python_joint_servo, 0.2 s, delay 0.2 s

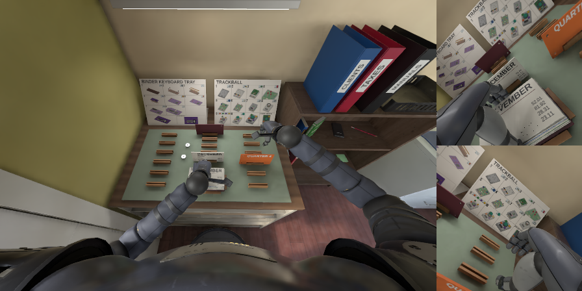R joints 29 44 -43 113 16 -69 51, 558 -216 175, 17 0 -99, 99 -1 17, 52, tips 15 13 124, 21 81 126, 4 80 125, -13 82 122, -28 84 110. L joints 3 15 -46 116 -17 -81 44, 407 54 74, 4 4 -100, -100 5 -4, 88, tips 15 11 123, 21 -92 125, 4 -93 125, -12 -92 122, -27 -88 109. Torso joints 865. Base. Head 0 54. Camera 123 0 716, 58 0 -81, 0 -100 0
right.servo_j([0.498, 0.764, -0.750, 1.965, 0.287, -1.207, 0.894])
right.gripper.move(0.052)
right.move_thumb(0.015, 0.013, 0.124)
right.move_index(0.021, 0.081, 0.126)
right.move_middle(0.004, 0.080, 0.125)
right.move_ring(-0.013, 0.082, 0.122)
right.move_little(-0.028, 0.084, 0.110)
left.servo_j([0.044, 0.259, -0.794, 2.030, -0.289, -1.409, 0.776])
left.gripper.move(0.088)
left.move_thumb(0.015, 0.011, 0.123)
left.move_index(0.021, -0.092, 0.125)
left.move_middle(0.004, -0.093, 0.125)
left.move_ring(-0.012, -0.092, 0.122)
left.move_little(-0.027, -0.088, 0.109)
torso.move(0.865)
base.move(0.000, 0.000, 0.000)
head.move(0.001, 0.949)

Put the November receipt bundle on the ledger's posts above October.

right.servo_j([0.498, 0.764, -0.750, 1.964, 0.287, -1.207, 0.894])
right.gripper.move(0.096)
right.move_thumb(0.015, -0.020, 0.119)
right.move_index(0.021, 0.113, 0.121)
right.move_middle(0.004, 0.113, 0.121)
right.move_ring(-0.013, 0.111, 0.119)
right.move_little(-0.027, 0.108, 0.100)
left.servo_j([0.042, 0.259, -0.794, 2.021, -0.291, -1.399, 0.779])
left.gripper.move(0.073)
left.move_thumb(0.015, 0.007, 0.125)
left.move_index(0.021, -0.089, 0.125)
left.move_ring(-0.013, -0.092, 0.122)
left.move_little(-0.027, -0.089, 0.109)
